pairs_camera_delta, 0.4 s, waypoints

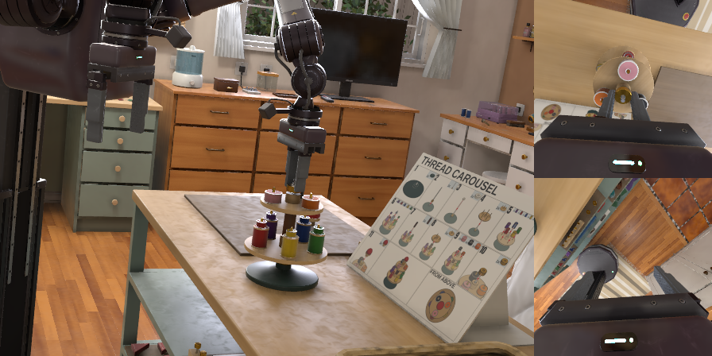R -216 -71 1120, -13 97 22, -33 17 -93, 110. L 56 11 1547, -12 97 22, -45 -25 86, 28. Base. Camera 542, 13 -97 -22

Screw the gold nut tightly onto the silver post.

R: position x=+0 y=+0 z=+0 rotation rx=+0.1 ry=+0.0 rz=+0.0 | L: position x=+0 y=+0 z=+0 rotation rx=-0.3 ry=+5.4 rz=+1.3 grip=+10 | base forward=+0 left=+0 turn_left=+0.0
